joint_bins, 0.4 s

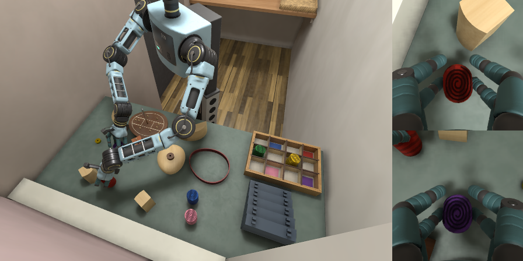R joints 61 -2 -94 68 -150 62 -18, 535 106 909, 54 14 -83, 24 -97 0, 28, tips 19 -23 131, 19 21 130, -19 25 131, -19 -25 131. L joints 44 31 -44 61 -119 54 -113, 648 233 909, 44 -30 -85, -56 -83 0, 29, tips 19 23 131, 19 -22 131, -19 -25 131, -19 26 131. Torso joints 822. Base. Camera 462 773 1769, -31 -48 -82, -82 58 -3

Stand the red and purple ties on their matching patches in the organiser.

133 132 131 138 131 135 127 71 128 128 128 128 128 128 128 128 128 128 129 128 130 132 129 136 128 134 133 72 128 128 128 128 128 128 128 129 128 128 126 128 128 128 128 128
